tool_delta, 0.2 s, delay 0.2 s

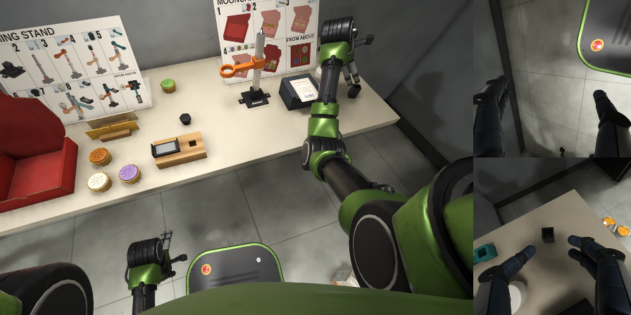R 426 483 640, 61 79 -8, -13 0 -99, 50, tips 0 -34 145, 12 32 147, -12 33 146. L -254 843 74, -8 92 38, 19 39 -90, 126, tips 0 75 145, 12 -74 147, -12 -74 147. Camera 1406, 0 86 51, 100 0 0

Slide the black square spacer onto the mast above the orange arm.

R514491529498504502501t500500500m500500500 L500500500500500500500i500500500m500500500
